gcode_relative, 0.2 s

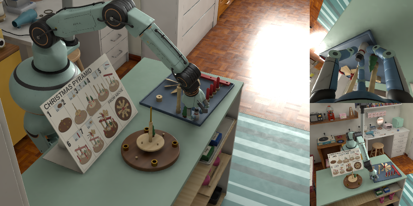R 623 109 47, 4 37 -93, -91 -36 -19, 27, tips 0 -19 147, 20 12 147, -20 12 147. Base. Camera 1080 -1228 1114, -36 73 -59, 90 44 0

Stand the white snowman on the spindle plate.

G91 G1 X0.0 Y0.0 Z0.0 A0.0 B0.0 C0.0 S11.2
M100 (index) -3.0 -2.2 0.1
M100 (middle) 2.7 -1.6 0.1
